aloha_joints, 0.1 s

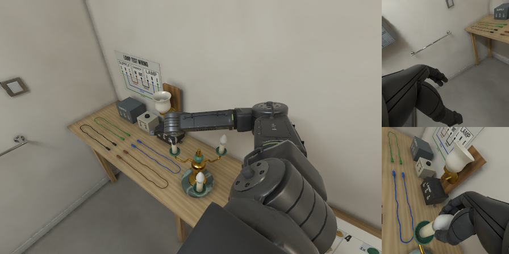R joints 34 73 -51 110 34 -77 89, 480 -433 1062, 1 0 -100, 66 -75 0, 23, tips 11 19 104, 20 54 106, 5 55 105, -9 35 47, -18 35 43. L joints 3 96 -32 132 45 -31 71, 403 299 1098, 0 -27 -96, -100 -1 0, 65, tips 13 -1 104, 20 -78 106, 5 -78 105, -8 -34 55, -18 -33 50. Torso joints 918. Base. Head -53 41. Camera 105 -69 1595, 45 -60 -66, -79 -61 0
[0.052, 1.678, -0.552, 2.296, 0.777, -0.540, 1.236, 0.81, 0.013, -0.001, 0.104, 0.020, -0.078, 0.106, 0.005, -0.078, 0.105, -0.008, -0.034, 0.055, -0.018, -0.033, 0.050, 0.593, 1.281, -0.885, 1.913, 0.586, -1.336, 1.562, 0.28, 0.011, 0.019, 0.104, 0.020, 0.054, 0.106, 0.005, 0.055, 0.105, -0.009, 0.035, 0.047, -0.018, 0.035, 0.043, 0.918, 0.000, 0.000, 0.000, -0.919, 0.721]

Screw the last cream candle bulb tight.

[0.052, 1.681, -0.556, 2.296, 0.773, -0.535, 1.240, 0.81, 0.013, -0.001, 0.105, 0.020, -0.077, 0.105, 0.005, -0.078, 0.105, -0.009, -0.034, 0.055, -0.017, -0.033, 0.050, 0.577, 1.330, -0.890, 1.931, 0.602, -1.218, 1.461, 0.11, 0.012, 0.023, 0.103, 0.019, 0.051, 0.105, 0.005, 0.053, 0.104, -0.009, 0.035, 0.047, -0.018, 0.035, 0.043, 0.918, 0.000, 0.000, 0.000, -0.918, 0.721]
